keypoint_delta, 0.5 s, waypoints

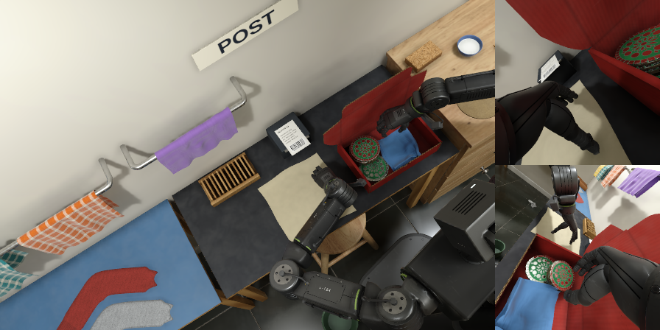R 203 1340 583, -3 100 -1, -99 -3 -17, 36, tips 13 15 104, 18 64 105, 3 64 105, -11 64 102, -24 66 92. L -3 1463 470, 2 100 3, 50 2 -87, 81, tips 13 8 104, 18 -87 105, 3 -87 105, -10 -87 102, -24 -86 87. Base. Camera 1502, -18 92 35, 98 19 0

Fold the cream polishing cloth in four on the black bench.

R438513458502501475492500531t500496500i500504500m500503500r500504500l500504500 L462473479495499510506500491t500493501i499504501m500504500r500505500l500503501
